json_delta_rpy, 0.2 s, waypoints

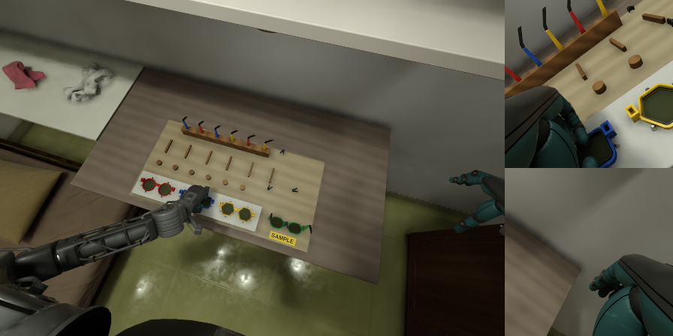R 449 -409 341, 0 0 -100, 100 0 0, 96, tips 15 -12 123, 21 106 124, 4 106 125, -13 107 122. L 320 246 23, 0 -1 -100, -100 2 0, 7, tips 17 -30 106, 18 -62 107, 6 -43 74, -10 -40 66. Base. Head 17 69. Camera 213 17 821, 35 11 -93, 30 -96 0

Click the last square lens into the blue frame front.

{"right": {"position": {"x": -0.2, "y": -0.3, "z": -0.1}, "thumb": {"thumb_x": -0.1, "thumb_y": 0.1, "thumb_z": 0.0}}, "left": {"position": {"x": -4.2, "y": -0.2, "z": -8.0}, "rotation": {"roll": 0.1, "pitch": 0.2, "yaw": 0.0}, "grip": 0.09, "thumb": {"thumb_x": 0.0, "thumb_y": 0.3, "thumb_z": 0.8}, "index": {"index_x": -0.2, "index_y": -1.7, "index_z": 1.1}, "middle": {"middle_x": 0.0, "middle_y": -0.1, "middle_z": 0.4}, "ring": {"ring_x": 0.0, "ring_y": 0.0, "ring_z": -0.5}}}
